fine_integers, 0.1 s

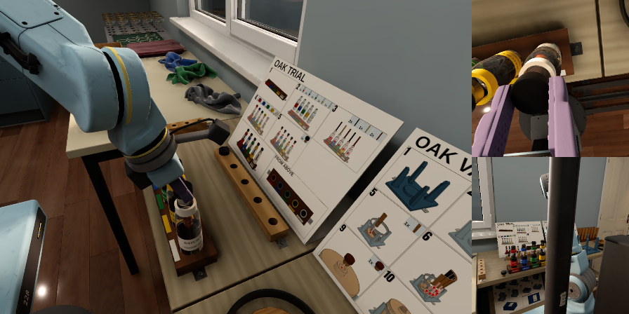R 509 -142 185, 35 0 -94, 1 -100 0, 30. Base. Camera 460 -444 477, 33 73 -60, 91 -41 1
50946,-14224,18514,-30909,-216,-5529,2981,0,0,0

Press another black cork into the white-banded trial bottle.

50955,-14218,18618,-30972,-228,-5420,181,-1,7,1
